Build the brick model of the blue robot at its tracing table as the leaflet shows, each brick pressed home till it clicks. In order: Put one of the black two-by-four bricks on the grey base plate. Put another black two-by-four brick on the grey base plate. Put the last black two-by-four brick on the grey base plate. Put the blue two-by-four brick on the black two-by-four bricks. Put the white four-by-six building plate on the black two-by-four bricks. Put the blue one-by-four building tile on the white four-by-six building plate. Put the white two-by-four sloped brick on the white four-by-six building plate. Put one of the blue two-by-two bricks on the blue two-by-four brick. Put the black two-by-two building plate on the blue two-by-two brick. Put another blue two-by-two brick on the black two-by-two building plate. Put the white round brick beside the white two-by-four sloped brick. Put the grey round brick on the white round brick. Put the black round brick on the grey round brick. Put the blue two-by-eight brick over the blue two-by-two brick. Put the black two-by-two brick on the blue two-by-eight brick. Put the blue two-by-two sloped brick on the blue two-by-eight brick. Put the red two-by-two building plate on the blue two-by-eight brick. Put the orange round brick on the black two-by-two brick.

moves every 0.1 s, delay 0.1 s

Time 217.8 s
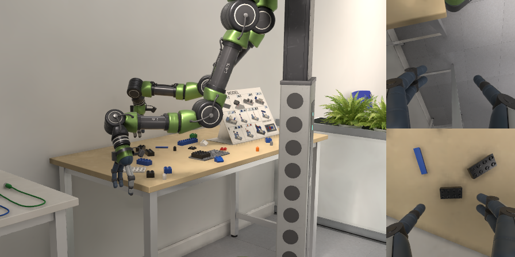C510 R434610841501600500486500401097t500442645i512557646m488557646e518549818 L437626668500600500553500415088t500553645i512448646m488448646e512565703

hold
hold
hold
hold
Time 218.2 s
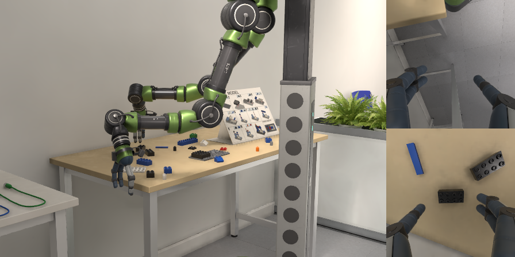C510 R434615841500600500487500401097t500442645i512557646m488557646e518549818 L437626668500600500553500415088t500553645i512448646m488448646e512565703

R501505500500502500500t500504500i500495500m500495500
R501511500500504500500t500505500
R501518500500505500500t500505500i500495500m500495500
R501521500500505501500t500505500i500495500m500495500
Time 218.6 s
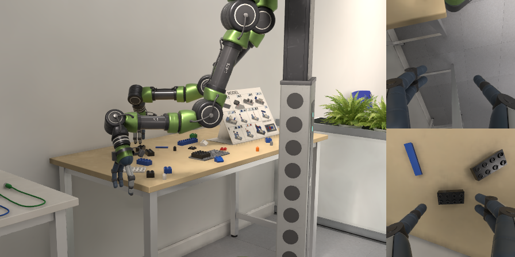C510 R434617840500600500485500401090t500446645i512553646m488553646e518549818 L437626668500600500553500415088t500553645i512448646m488448646e512565703

R501521500t500505500i500495500m500495500
R502519500t500505500i500495500m500495500
R501514500500501500500t500505500i500495500m500495500
R501509500t500505500i500495500m500495500
